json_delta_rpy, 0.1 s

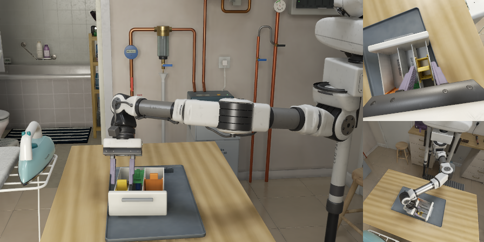R 868 0 72, 5 45 -89, 99 -10 1, 40. Camera 850 1208 604, -12 -95 -28, -99 12 1

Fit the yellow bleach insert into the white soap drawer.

{"arm": {"position": {"x": 0.0, "y": 0.0, "z": 8.9}}}
